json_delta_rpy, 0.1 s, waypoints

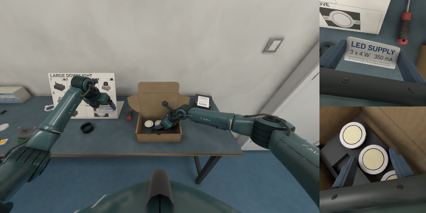R 564 3 841, 30 57 -77, 88 -47 -1, 62. L 596 314 943, 35 -3 -94, -9 -100 -1, 96. Base. Head 0 41. Camera 113 0 1375, 75 0 -66, 0 -100 0

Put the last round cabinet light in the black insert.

{"right": {"position": {"x": -6.6, "y": -15.1, "z": 57.8}, "rotation": {"roll": -0.1, "pitch": 0.1, "yaw": 0.0}}, "left": {"position": {"x": -22.4, "y": -76.9, "z": 1.6}, "grip": 0.83}, "base": {"forward": 0.1, "left": 0.1, "turn_left": 0.0}, "head": {"pan": -0.1, "tilt": -0.1}}
